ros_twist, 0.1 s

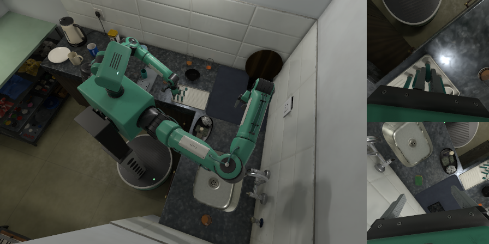R 427 -547 1362, 0 0 -100, 0 100 0, 110. L 489 3 907, 1 -1 -100, 47 89 0, 12. Base. Camera -169 -551 2223, 35 23 -91, 62 -79 4

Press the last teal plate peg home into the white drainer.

right_twist: {linear: {x: -0.003, y: 0.002, z: 0.002}, angular: {x: 0.00, y: 0.00, z: 0.00}}
right_gripper: {position: 0.110}
left_twist: {linear: {x: 0.004, y: -0.001, z: -0.050}, angular: {x: 0.00, y: 0.00, z: 0.00}}
left_gripper: {position: 0.000}
cmd_vel: {linear: {x: 0.000, y: 0.000}, angular: {z: 0.00}}
